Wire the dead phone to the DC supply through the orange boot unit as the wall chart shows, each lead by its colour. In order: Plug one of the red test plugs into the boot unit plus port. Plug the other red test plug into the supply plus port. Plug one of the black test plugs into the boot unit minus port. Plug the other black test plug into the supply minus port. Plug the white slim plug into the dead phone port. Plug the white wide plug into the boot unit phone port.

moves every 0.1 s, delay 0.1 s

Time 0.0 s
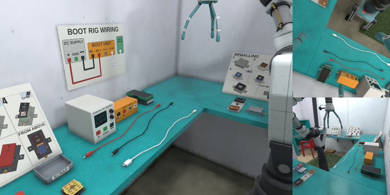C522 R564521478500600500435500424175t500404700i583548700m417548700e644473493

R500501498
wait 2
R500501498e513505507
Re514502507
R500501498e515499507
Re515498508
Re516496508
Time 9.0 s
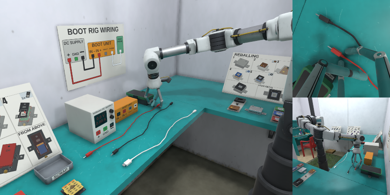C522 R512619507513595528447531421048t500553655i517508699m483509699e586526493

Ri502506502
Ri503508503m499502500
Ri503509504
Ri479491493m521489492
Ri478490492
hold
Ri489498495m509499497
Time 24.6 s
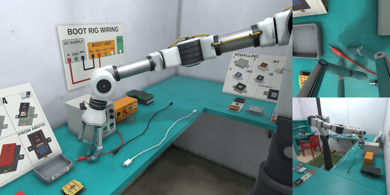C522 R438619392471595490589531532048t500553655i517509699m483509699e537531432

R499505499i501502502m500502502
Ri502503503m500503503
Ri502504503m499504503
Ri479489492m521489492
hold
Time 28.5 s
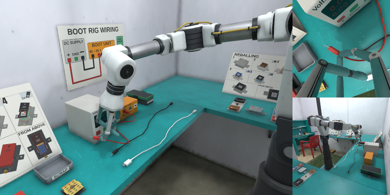C522 R456604400470595509591532472030t500553655i506498695m496498695e543518447

R520507510500523499500
R515511511500523499500
R509514513501522499500
R500514513501517499500
R493512511501511500500
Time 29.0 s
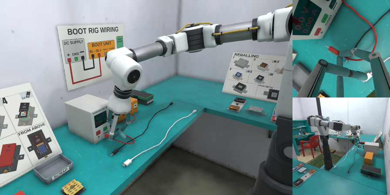C522 R462608406475595518577531444030t500553655i506498695m496498695e543520448

R492508507500506500500
hold
hold
hold
hold
R492501505498497498500
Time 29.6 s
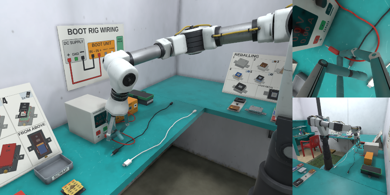C522 R460610409476595519574531440030t500553655i506498695m496498695e543521447

R485501511496495495500
R482501513
R485501510
R489501506501499500500
R491500505502499503500
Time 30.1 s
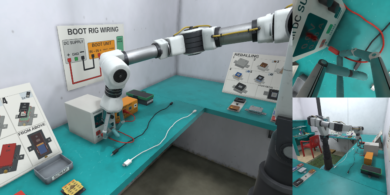C522 R455610413480597515578525443030t500553655i506498695m496498695e542522445

R491500505505499506500
R491501506507500510500
R491501507508500512500
R491501508508500512500
R490499510507500510500
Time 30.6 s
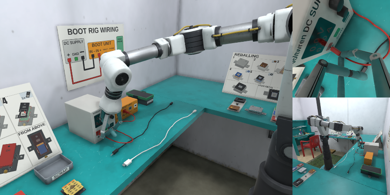C522 R452610415470593522575537446031t500553655i505504696m495504696e542520446

R489499512
R488498512m514488493
Rm515487493
R491498509
hold
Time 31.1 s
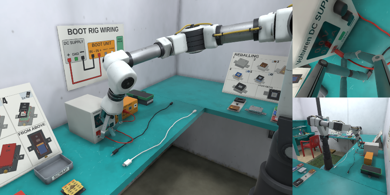C522 R450609417464590525573544448038t500553655i505510696m495510696e543520447

R494498507
R494499506
R497501503
R500504499
R505506495e506497510
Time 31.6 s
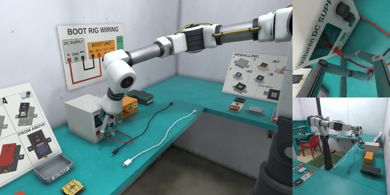C522 R450609416464590525573544448036t500553655i506508696m495508696e543520447

R507507493
R506505494501500501500
hold
hold
hold
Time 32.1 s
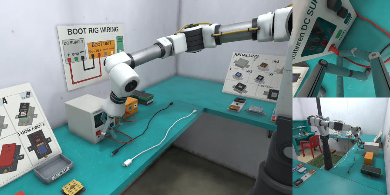C522 R452610415463589526572545448030t500553655i506498695m495498695e543519447

hold
Ri513508501m487508501
Ri512507501m488507501
R500501498i513507501m487508501
Ri510507502m489507502
Ri503505503m496505503
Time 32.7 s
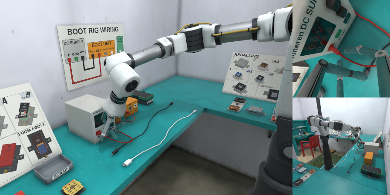C522 R452610415463589526572545448049t500553655i519506696m481507696e543519447

Ri499503503m501503503
Ri496501502
hold
hold
hold
R511493499
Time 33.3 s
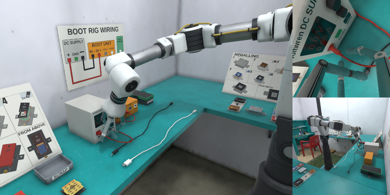C522 R452610415463589526572545448050t500553655i518510699m482510699e543519447

R522485501500501500500
R535480512500508499500
R542481524499516498500
R544486537499522498500
R544490545499524498500
